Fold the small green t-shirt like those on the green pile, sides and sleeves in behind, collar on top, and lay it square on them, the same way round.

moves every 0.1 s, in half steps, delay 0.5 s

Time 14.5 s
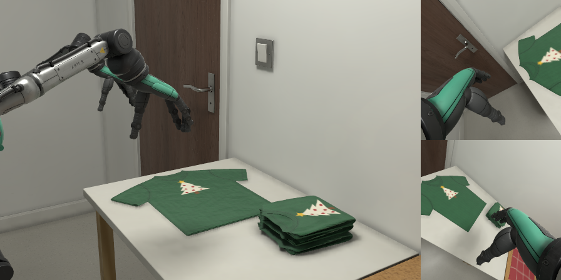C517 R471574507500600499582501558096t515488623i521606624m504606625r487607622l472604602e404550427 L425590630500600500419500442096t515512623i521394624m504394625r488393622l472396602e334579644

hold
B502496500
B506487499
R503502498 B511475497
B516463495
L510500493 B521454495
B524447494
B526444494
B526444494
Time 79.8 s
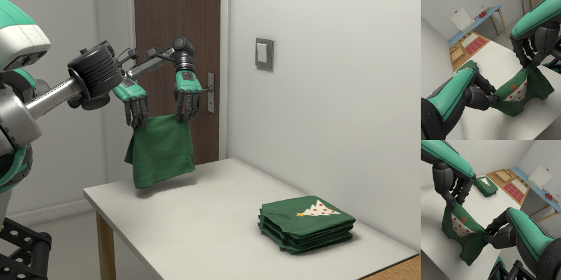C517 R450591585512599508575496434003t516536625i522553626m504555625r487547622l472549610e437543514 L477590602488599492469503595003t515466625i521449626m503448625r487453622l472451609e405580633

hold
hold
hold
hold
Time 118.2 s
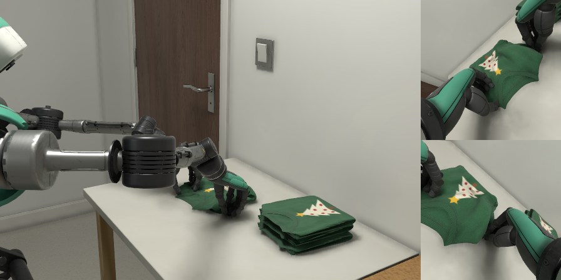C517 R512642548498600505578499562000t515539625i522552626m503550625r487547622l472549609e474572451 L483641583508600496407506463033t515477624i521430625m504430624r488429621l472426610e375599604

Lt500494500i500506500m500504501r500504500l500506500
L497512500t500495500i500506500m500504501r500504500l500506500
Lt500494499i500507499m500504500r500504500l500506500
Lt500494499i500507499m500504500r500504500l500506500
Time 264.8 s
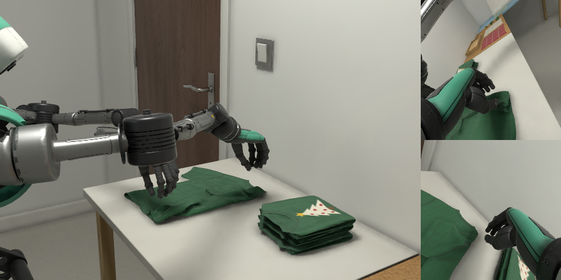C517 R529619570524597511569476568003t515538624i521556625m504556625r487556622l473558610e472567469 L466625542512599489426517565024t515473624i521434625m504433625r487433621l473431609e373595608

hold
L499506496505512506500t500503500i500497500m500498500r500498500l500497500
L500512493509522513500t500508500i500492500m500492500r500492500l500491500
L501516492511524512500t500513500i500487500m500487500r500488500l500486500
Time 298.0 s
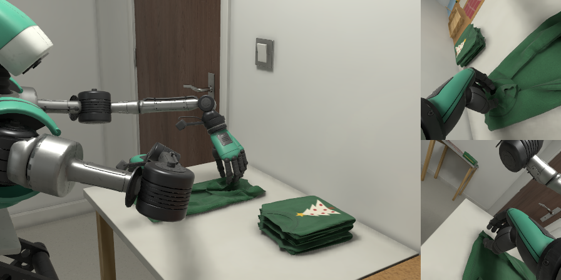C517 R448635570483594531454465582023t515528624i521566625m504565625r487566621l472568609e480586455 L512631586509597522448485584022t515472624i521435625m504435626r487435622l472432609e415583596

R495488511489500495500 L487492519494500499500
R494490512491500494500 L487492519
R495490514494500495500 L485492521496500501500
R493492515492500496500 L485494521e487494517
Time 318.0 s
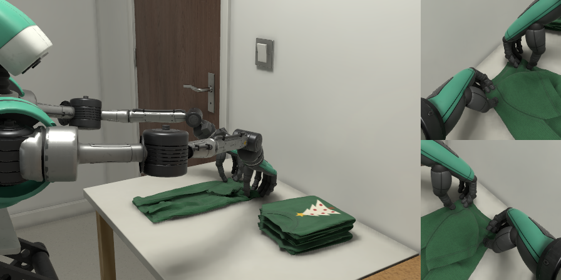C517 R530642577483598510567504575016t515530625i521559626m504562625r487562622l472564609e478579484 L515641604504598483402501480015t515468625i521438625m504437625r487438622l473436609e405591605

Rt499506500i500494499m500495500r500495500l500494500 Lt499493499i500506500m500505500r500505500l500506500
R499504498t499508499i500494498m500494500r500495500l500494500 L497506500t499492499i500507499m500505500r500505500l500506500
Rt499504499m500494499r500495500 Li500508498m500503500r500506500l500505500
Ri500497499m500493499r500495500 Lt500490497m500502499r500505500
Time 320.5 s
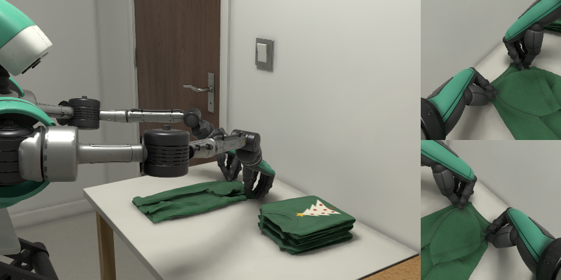C517 R529641576484598511567503574000t514539625i522551626m504552626r487547622l472549610e478578482 L514640603504598482402500479000t513453623i521452625m503444626r487453622l472451610e404591606

R494472495m501489494 L493474493
R491472494 L491474494
R487470492m500489494 L487470492
R484470492 L483470490
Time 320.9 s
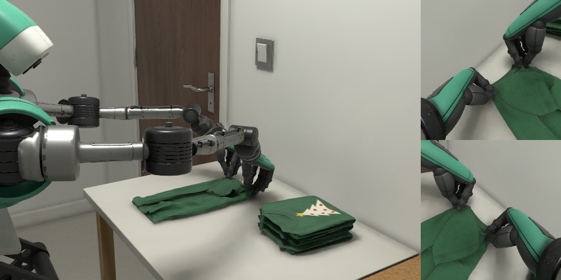C517 R528635576486598513567500574000t514539625i522551626m504552626r487547622l472549610e480575478 L513635603504598482402500479000t513452623i521452625m503444627r487453622l472451610e403590608

R482472488e502474479 L480472490
R479474488e501476474 L480474490
R476474488500500500500e502480476 L479474488
R478480486t506538481 L478478486
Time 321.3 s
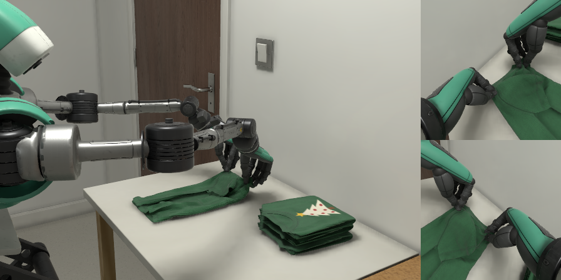C517 R527630575486598513567500574000t515539625i522551626m506552626r487547622l472549610e481572474 L511630602504598482402500479000t513452623i521452625m503444627r487453622l472451610e401587610

R478480486 L477478489
R476482488500500500500 L476480488
R475480486502500499500 L475482486499500498500
R472482486502500499500 L474482484500500497500
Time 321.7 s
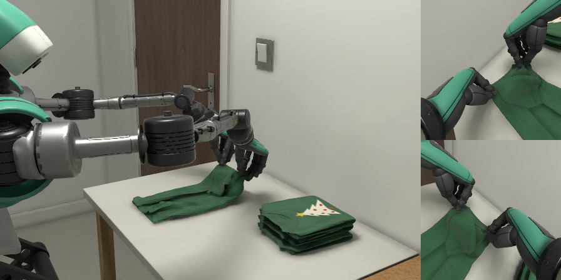C517 R522624573486598513567499574000t514539625i522551626m504551626r487547622l472549610e481567469 L507624599504598482402500479000t513452623i521452625m503444627r487453622l472451610e398585614

R473484483502500499500i497478489 L472484486
R473486483502500499500 L471484484500500497500
R474490484502500499500 L474488484
R475492486502500499500 L475492486500500497500
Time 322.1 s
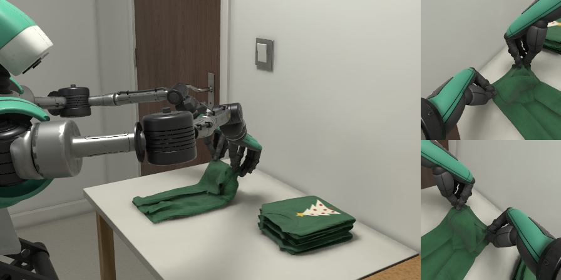C517 R517620570487598514567499574000t514539625i522551626m504552626r487547622l472549610e481564464 L502620597505598482402501479000t513452623i521452625m503444627r487453622l472451610e393584617

R475494486502500499500e498488480 L475494486
R478494486 L476496488
R478496486502500499500 L479496488500500497500
R479496488 L479496488
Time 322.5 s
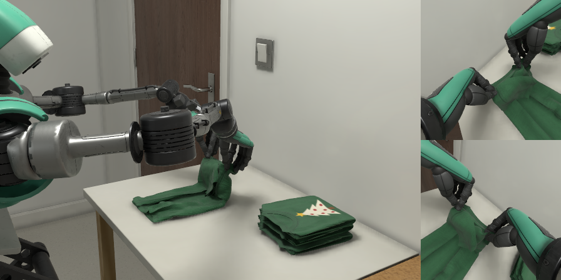C517 R511617566488598516568496574000t514540625i522552626m504552626r487547622l472549610e481563458 L496617593507598483402503479000t513452623i521452625m503444627r487453622l472451610e388584620

R479498488502500499500 L478498486
R479498488 L479498488500500500500
R480498490502502499500 L480498490500500497500
R483498490 L483498490e483494507
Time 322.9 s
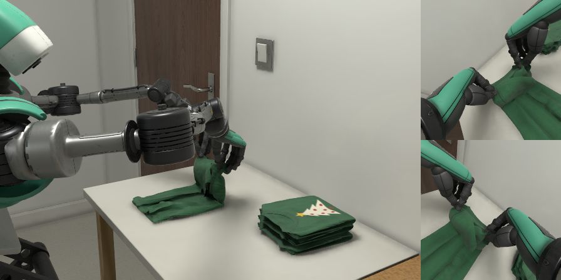C517 R507616563489598517568495573000t514540625i522552626m504552626r487547622l472549610e481561454 L492616591509598483402505479000t513452623i521452625m503444627r487453622l472451610e384585622

R488500494 L488498494
hold
hold
hold
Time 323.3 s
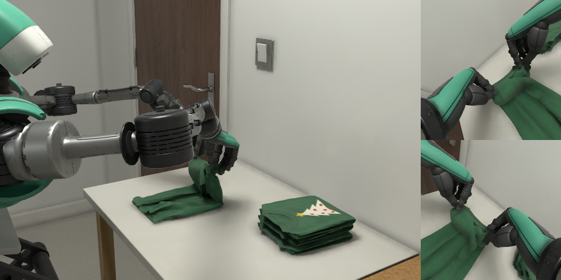C517 R502616561491598518568493573000t514540625i522552626m504552626r487547622l472549610e480561450 L487616588510598483403507479000t513452623i521452625m503444627r487453622l472451610e381585623

hold
R499498498
hold
hold
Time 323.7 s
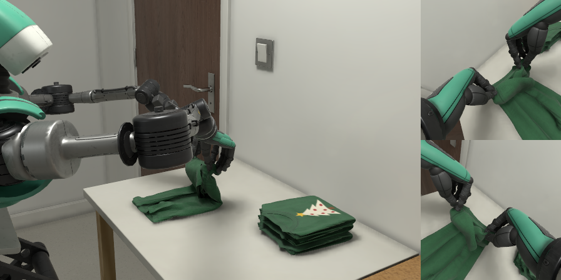C517 R501616560491598518568493573000t514540625i522552626m504552626r487547622l472549610e480561449 L486616587510598483403507479000t513452623i521452625m503444627r487453622l472451610e380584624

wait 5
R492500496502500499500 L492500496
R483500490 L483502490
R479502488 L479502488500498497500
R479502488 L479502488
R479504488 L479504488
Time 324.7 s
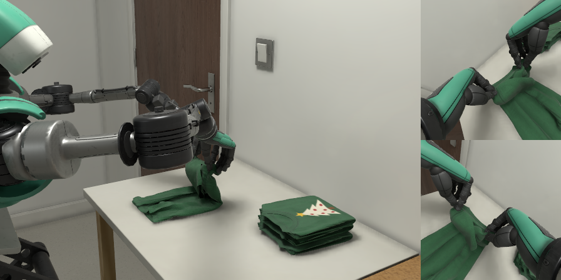C517 R501616560490598518568493573000t514540625i522552626m504552626r487547622l472549610e480561449 L486616587510598483402507479000t513452623i521452625m503444627r487453622l472451610e380584624

R479506488 L479504488
R479506488502500499500e497496485 L479504488
R479506488 L479506488
R479506488 L479506488
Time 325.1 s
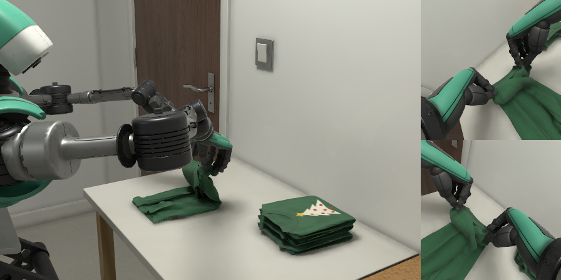C517 R498616559491598519568492573000t514540625i522552626m504552626r487547622l472549610e480561446 L483616585512598484403508478000t513452623i521452625m503444627r487453622l472451610e377585625

R479506488 L479506488
R479508488 L479508488502500499500
R478510486 L476510488500500497500
R478512486 L476512488
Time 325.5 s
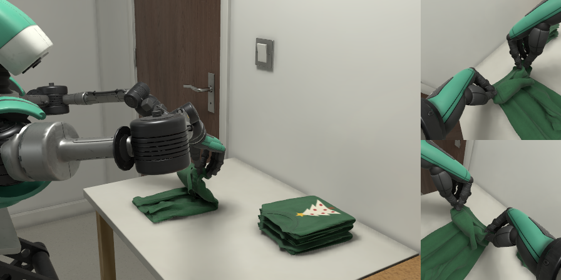C517 R494617556492598520568491573000t514540625i522552626m504552626r487547622l472549610e479561443 L478617583512598484403508478000t513452623i521452625m503444627r487453622l472451610e374586625

R476512488502500499500 L476512488
R476514488 L478514486
R478514486 L478514486
R481514487500502500500 L479514488502500499500e485498503
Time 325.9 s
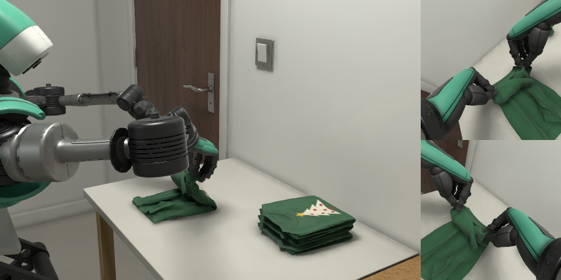C517 R488619553492598520568491573000t514540625i522552626m504552626r487547622l472549610e479562441 L473619580513598484403509478000t513452623i521452625m503444627r487453622l472451610e370586626

R480514490 L480514490
R483514490502500499500 L483512490499500498500
R485514489 L484512492499500498500
R483514490 L484514492
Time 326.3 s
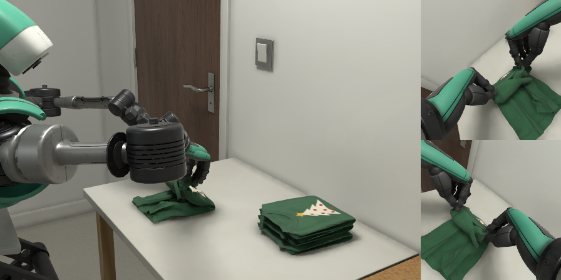C517 R484622550492598521568490572000t514540625i522552626m504552626r487547622l472549610e478564438 L468622577513598484403509478000t513452623i521452625m503444627r487453622l472451610e367588627

R484514492e499500498 L486514491
R487514492500500497500 L486514491
R488512494 L485512493502500499500
R488514494 L488512494
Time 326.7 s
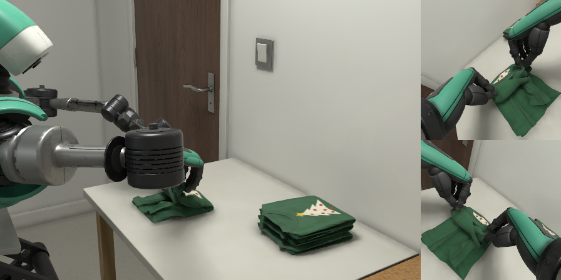C517 R480625548493597521569489572000t514540625i522552626m504552626r487547622l472549610e478566436 L465625575514598484403511478000t513452623i521452625m503444627r487453622l472451610e364588627

R488512494 L491512494
L495508496499498498500
R499502498
hold
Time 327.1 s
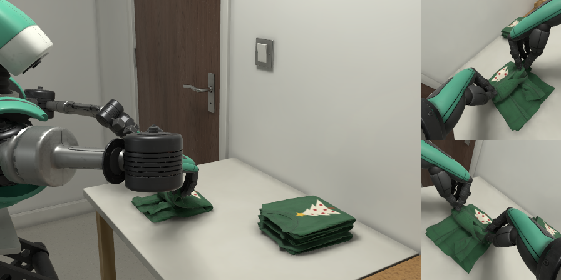C517 R477628547494597522568488572000t514540625i522552626m504552626r487547622l472549610e477567435 L462628574515598484403511478000t513452623i521452625m503444627r487453622l472451610e362589627

hold
hold
hold
hold
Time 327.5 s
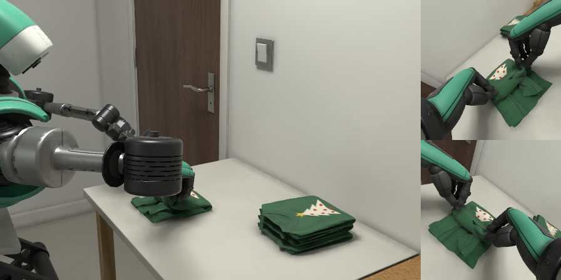C517 R476630546494597522568488572000t514540625i522552626m504552626r487547622l472549610e477568435 L460630573516598485403512477000t513452623i521452625m503444627r487453622l472451610e361590627

R499502498 L499504498
R496506495 L499508498
R494508495 L499508498
R495506496 L499508498
R495506496 L498508497
R494508495 L498508497
R494508495 L498508497
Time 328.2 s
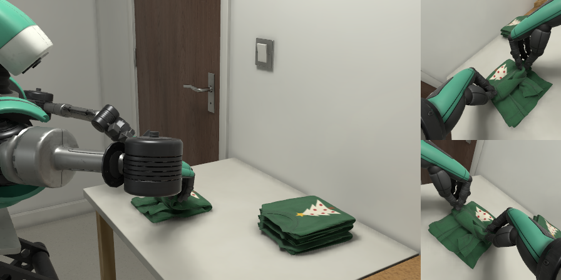C517 R475631545494597522568488572000t514540625i522552626m504552626r487547622l472549610e477568435 L460631573516597484403512477000t513452623i521452625m503444627r487453622l472451610e361590627

R496506495 L499508498
R496506495 L499508498
R496506495 L497508500
R498504497
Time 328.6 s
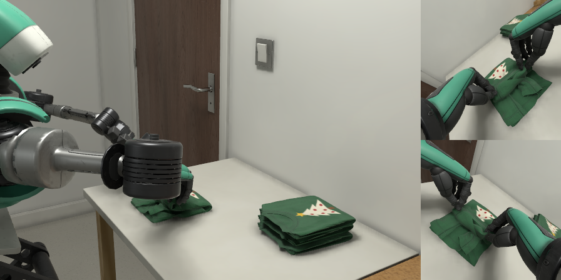C517 R474632544494597522568488572000t514540625i522552626m504552626r487547622l472549610e477569434 L460633572516597484403512477000t513452623i521452625m503444627r487453622l472451610e361591627

R499502498
hold
hold
Rt505536481i497477489 Lt507470483
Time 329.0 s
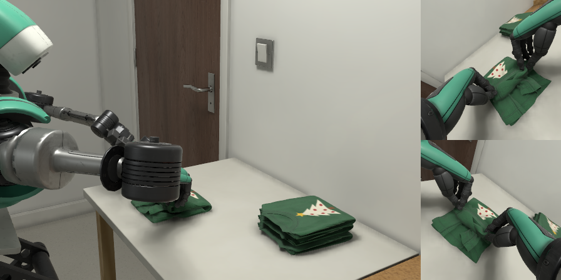C517 R473634544494597522568488572000t514540625i522552626m504552626r487547622l472549610e477570433 L460634572516597484403512477000t513452623i521452625m503444627r487453622l472451610e361592626

Rt504526487i498485493m500494496r500505500l500504500 Lt505481490i499510495m501508495r500496500l499495500
Rt502505496i499501498m500505498r499514502l499511501 Lt503502498i500494500m501498497r500488500l499489500
Rt501490499i499512499m500511499r500516500l500517500 Lt502517501i500486501m501492498r500484500l500483500
Rt500487500i498514500m500513500r501510499l500513500 Lt502521502i499485501m501492499r501490500l501488500
Rt500485501i498512499m500510501r501507499l501506499 Lt502520502i500487500m501492500r500492500l500492500
Rt500493501i499505500m500504501l501504499 Lt501508501i499490500l501496500
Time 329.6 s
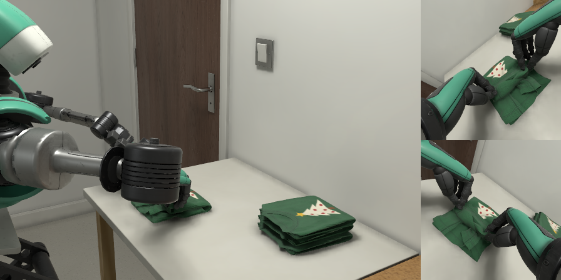C517 R473634543494597522568488572000t514540625i522552626m504552626r487547622l472549610e477570433 L460635572516597484403512477000t513452623i521452625m503444627r487453622l472451610e360592626

Rt500499500i499500500r500503500 Lt500501500m500498500
Ri500498500m500499500 Li498495500
Lm500501501
hold
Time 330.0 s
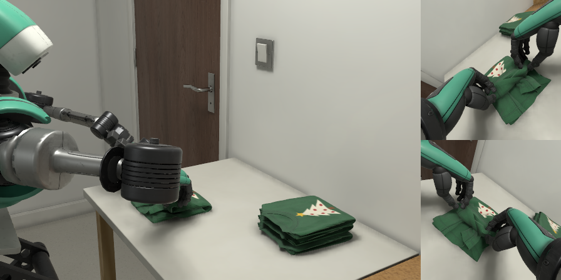C517 R473634543494597522568488572022t515529624i521566625m504565625r488563621l472565610e477570433 L460635572516597485403512477020t515471624i522438625m504434625r488437622l472435610e360592626

Li500499500m500503500
Li500500501
Lm500503499
Li501500501m500503499
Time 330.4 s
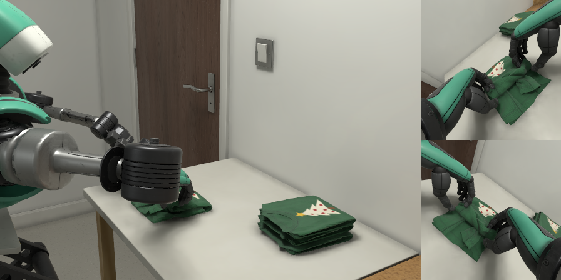C517 R473634543494597522568488572023t515528624i521565625m504565625r488566621l473568609e477570433 L460635572516597485403512477025t515472624i520432625m504431626r487434622l473432610e360592626

R500496500 L500496500i501500500
R500494500 L500494500500502503500i501500500
R500490500498500501500 L502490499m500502499
R500486500 L502486499500500503500i500500501m500502500
R501482502498500504500 L500484500500500503500
R501482502498500504500 L500482500500500503500i500501500
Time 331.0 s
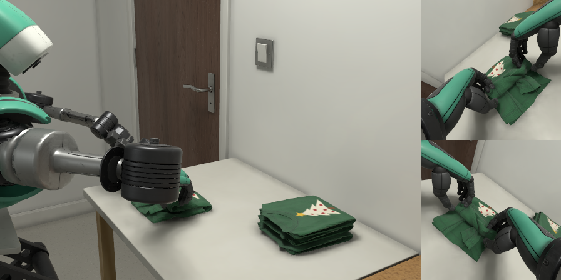C517 R473634543494597522568488572023t515528624i521565625m504565625r488566621l473568609e477570433 L460634572516598484403512477023t515472624i521434625m504434625r487434622l473432610e360592626

R502482503497498502500 L501482502499500506500
R505482504497498502500 L505480504499502506500m500499500
R511482505497500502500 L509480506
R512482506495500504500e503480510 L512480506499500506500
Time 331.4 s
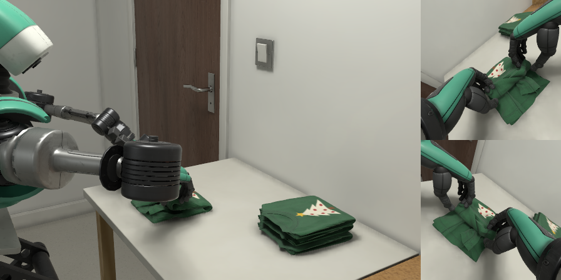C517 R473631543493598521569490572023t515528624i521565625m504565625r488566621l473568609e477568433 L460632572514598484403510478022t515472624i521434626m504436625r487434622l473432610e362591627

R513482508 L512480506499500506500e516486501
R516484508497498502500 L512482506
R516486508497498502500 L513484508500502503500
R514490509 L513490508
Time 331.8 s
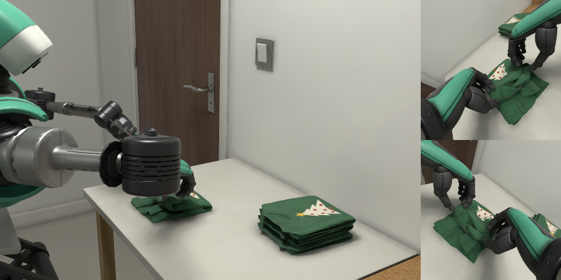C517 R475628544491598518568493573023t515528624i521565625m504565625r488566621l473568609e477566434 L461628572510598483403507479022t515472624i521435626m504435625r487434622l473432610e363589627

R515490511498500501500 L516490508500500503500
R518490512500500503500 L516492508500500503500
R520492510500500503500 L516494508
R520494510498500501500 L517494510500500503500
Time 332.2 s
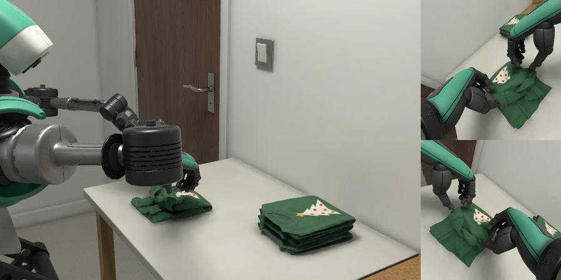C517 R478625546488598515568497574023t515528624i521565625m504565625r488566621l473568609e477563436 L463624574507598483402503479022t515472624i521435626m504435625r487434622l473432610e366587627

R521496512 L520496510
R521496512498500501500 L520498510
R513498508 L512498506
hold
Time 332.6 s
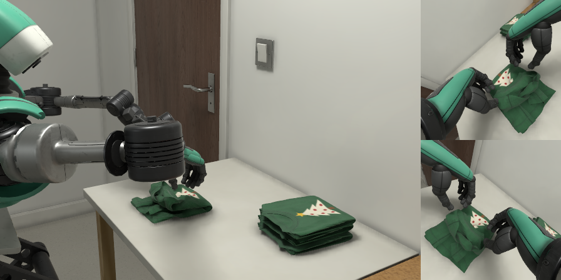C517 R482623548487598514567499574023t515528624i521565625m504565625r488566621l473568609e478562438 L467623576505598482402501480022t515472624i521435626m504435625r487434622l473432610e369586626

hold
hold
R496500498t500496500i500504500m500504500r500504500l500504500 L497500500t500502500i500497500m500497500r500497500l500497500
R495500496498500501500t500491500i500510500m500510500r500510500l500509500 L496500498500500503500t500508500i500491500m500491500r500491500l500492500
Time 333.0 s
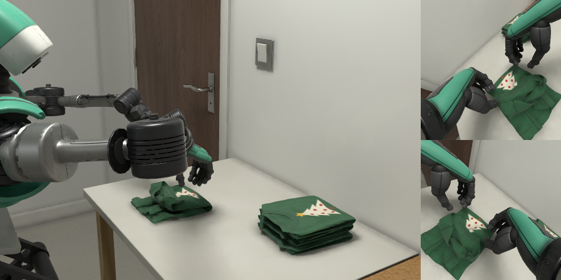C517 R485622550486598513567500574023t515528624i521565625m504565625r488566621l473568609e479562441 L470622578504598482402500480022t515472624i521435626m504435625r487434622l473432610e372586626

R494500495t500486500i500515500m500514500r500514500l500514500 L495500496t500513500i500486500m500486500r501489500l500487500
R494500495498498501500t500483500i500517500m500516500r500516500l500517500 L495500496500502503500t500517500i500484500m500485500r501488500l500484500
R494500495498498501500t500482500i500517500m500517500r500517500l500517499 L493500497t500518500i500483500m500483500r500486500l500483498
R492500496498500501500t500482500i500516500m500518500r500517500l500515496 L493500497500500503500t500518500i500483500m500482500r500483500l500485496
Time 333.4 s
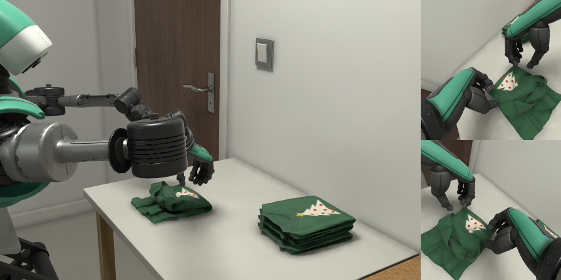C517 R485622550486598513567500574026t515526624i521567625m504567625r488568621l473570609e479562441 L470622577504598482402500479025t515473624i521433626m504433625r487433622l473431610e372586626

R492500496498500501500t500485500i500514500m500514500r500513500l500510496 L495500496500500503500t500516500i500486500m500484500r500483500l500488495
R493500497497500502500r500509500 L495500496i500491500r500487500l500493497
R495500496 L496500498500500503500l500496498
R494502495498500501500 L496502498
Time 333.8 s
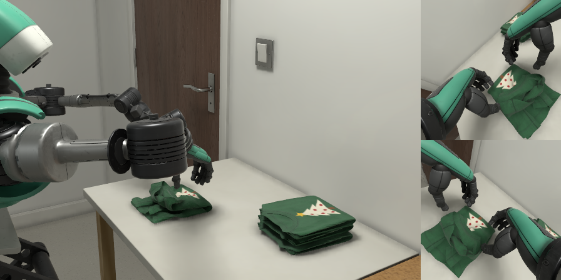C517 R484622549485598512567501574062t515509624i521586625m504585625r488585622l472589609e478562440 L469622577502598482402498480059t515490625i521416626m504416626r488419622l472413609e372586626

R494502495m500501500 L495502496
R494502495498500501500 L495502496500502503500
R495502496 L495502496
R493502497500498503500 L495502496500500503500
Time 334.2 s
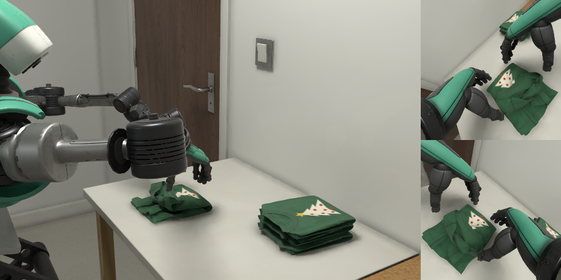C517 R482622548484598510567503574090t515494624i521600625m504599625r488600622l472598606e478561440 L468622576500598481402496480090t515506624i521401626m504401626r488401622l472401605e372586626

R492504496498498504500 L493504497
R494506495 L495506496500500503500
R494508495498500501500 L495508496
R492508496498500501500 L495508496
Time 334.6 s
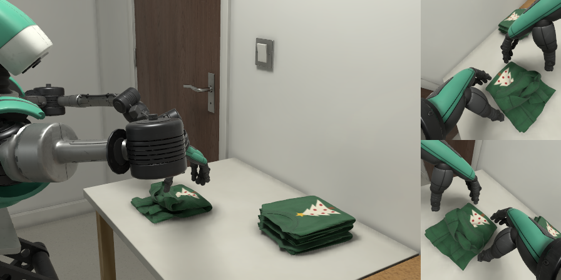C517 R481623547483598509567505574091t515494624i521600625m504599625r488600622l472599605e478562440 L467623575498598481402495481090t515506624i521401626m504401626r488400622l472400604e372586626

R492508496 L493508497500500503500
R495508496498500501500 L494508499
R496510498 L496510498
R496510498 L498510497
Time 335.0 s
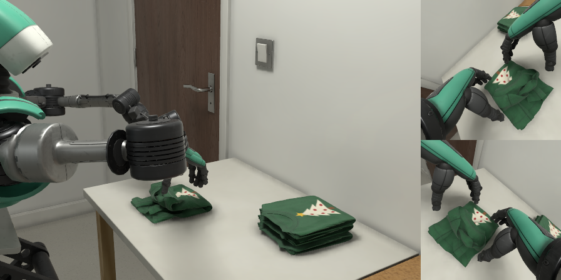C517 R480625546481598508566507575091t515494624i521600625m504599625r488600622l472599605e478562439 L465625575497598481402493481090t515506624i521401626m504401626r488400622l472400604e372587626

R496510498 L498510497
R498510497e500496503 L496508498
R497510500 L497510500
R497510500 L497510500
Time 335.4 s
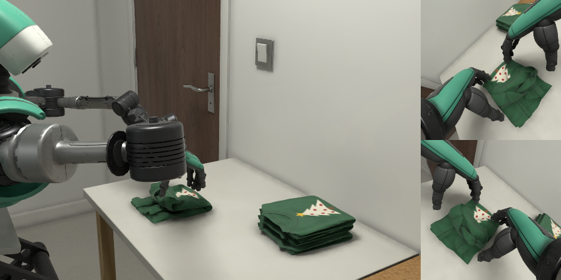C517 R478626546480598507566508575091t515494624i521600625m504599625r488600622l472599605e478563439 L464626574496598480402492481090t515506624i521401626m504401626r488400622l472400604e371587626

R497510500 L499510498
R499512498 L499512498
R499514498 L499512498
R499514498 L497512500e497498502
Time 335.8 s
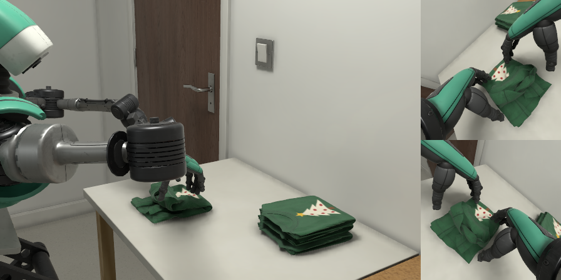C517 R478629545480598507566508575091t515494624i521600625m504599625r488600622l472599605e478563440 L464629574495598480402492481090t515506624i521401626m504401626r488400622l472400604e371588626

R497514500 L497514500
R497512500 L499512498
R500508500 L500508500
hold
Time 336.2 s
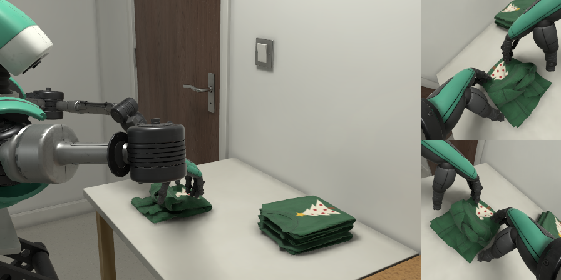C517 R478632545480598507566508575091t515494624i521600625m504599625r488600622l472599605e479564440 L464631574496598480402492481090t515506624i521401626m504401626r488400622l472400604e370589625

hold
hold
R495498496 L495498496
R491498494 L488500494
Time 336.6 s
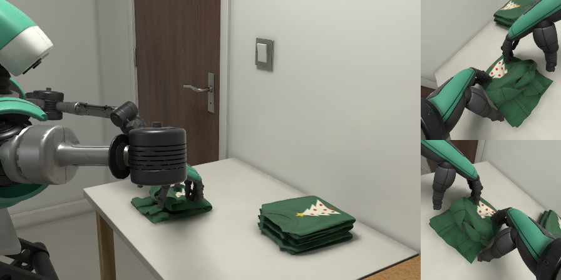C517 R477634545480598507566508575091t515494624i521600625m504599625r488600622l472599605e479565440 L463634574496598480402492481090t515506624i521401626m504401626r488400622l472400604e370589626

R488500494 L487500492
R487500492 L487500492
R487500492 L488498494
R488500494 L488498494
R488500494 L488500494
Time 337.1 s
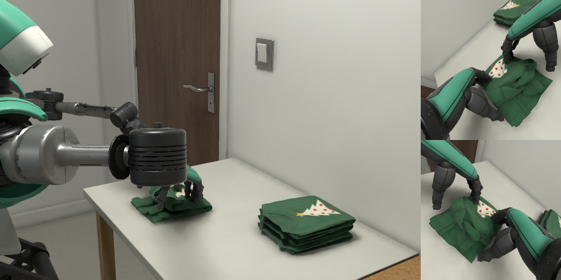C517 R476634544481598507566508575091t515494624i521600625m504599625r488600622l472599605e479565439 L462634573496598480402492481090t515506624i521401626m504401626r488400622l472400604e370589626

R488498494 L487500492
R488498494 L487500492
R490500493 L488500494
R490500493 L488500494
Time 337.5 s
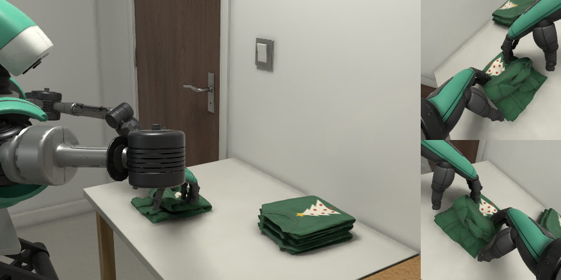C517 R474634543481598507566508575091t515494624i521600625m504599625r488600622l472599605e478566438 L460634572496598480402492481090t515506624i521401626m504401626r488400622l472400604e368589626

R488500494 L487500492
R488500494 L487500492
R488500494 L490500493
L494500495
